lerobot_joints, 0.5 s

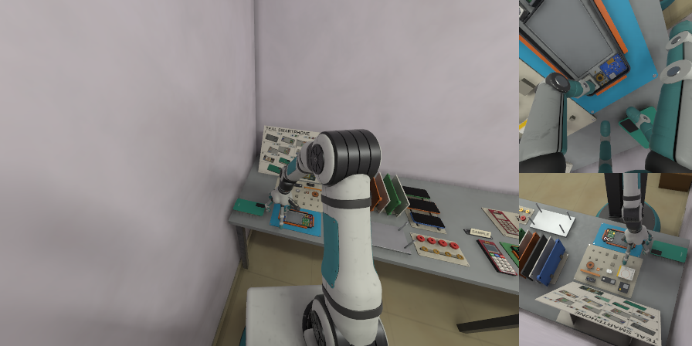R joints -5 32 112 14 34 -80, 556 72 25, 5 13 -99, 28 95 14, 69, tips 0 -39 143, 113 -37 129, 26 36 147, -26 36 147, -107 -35 135. Torso joints 633. Base. Camera 20 183 781, 73 -2 -68, -3 -100 0
{"j1.pos": -4.5, "j2.pos": 31.6, "j3.pos": 112.3, "j4.pos": 13.5, "j5.pos": 33.7, "j6.pos": -80.1, "grip.pos": 44, "thumb_x.pos": 0.0, "thumb_y.pos": -39.0, "thumb_z.pos": 143.3, "index_x.pos": 112.6, "index_y.pos": -36.5, "index_z.pos": 129.2, "middle_x.pos": 26.1, "middle_y.pos": 35.8, "middle_z.pos": 146.7, "ring_x.pos": -26.1, "ring_y.pos": 35.6, "ring_z.pos": 146.7, "little_x.pos": -106.8, "little_y.pos": -34.7, "little_z.pos": 134.6, "t1.pos": 633.3, "forward.pos": 0.0, "left.pos": 0.0, "turn_left.pos": 0.0}

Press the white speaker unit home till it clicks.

{"j1.pos": -4.0, "j2.pos": 30.4, "j3.pos": 113.0, "j4.pos": 17.0, "j5.pos": 34.1, "j6.pos": -84.3, "grip.pos": 48, "thumb_x.pos": 0.0, "thumb_y.pos": -49.4, "thumb_z.pos": 149.3, "index_x.pos": 113.0, "index_y.pos": -36.5, "index_z.pos": 128.8, "middle_x.pos": 26.0, "middle_y.pos": 35.8, "middle_z.pos": 146.7, "ring_x.pos": -26.2, "ring_y.pos": 36.0, "ring_z.pos": 146.2, "little_x.pos": -110.9, "little_y.pos": -36.0, "little_z.pos": 130.6, "t1.pos": 631.6, "forward.pos": 0.3, "left.pos": 0.2, "turn_left.pos": 0.0}
